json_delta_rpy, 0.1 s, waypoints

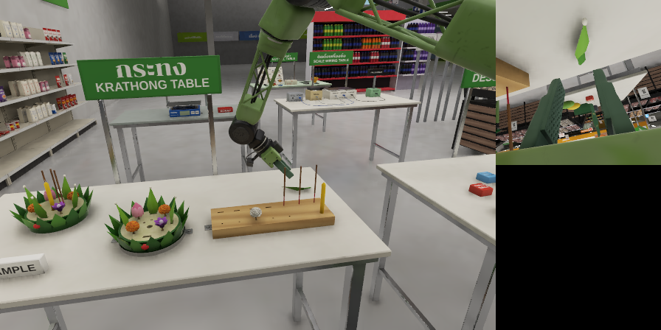R 830 -237 75, -45 -49 -75, 69 -72 5, 38. Base. Camera 327 597 490, 60 -71 -36, -77 -63 -3

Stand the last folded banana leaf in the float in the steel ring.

{"arm": {"position": {"x": 2.6, "y": 2.2, "z": -4.2}, "rotation": {"roll": -7.1, "pitch": 10.0, "yaw": 0.3}}, "base": {"forward": -0.1, "left": 0.0, "turn_left": 0.0}}
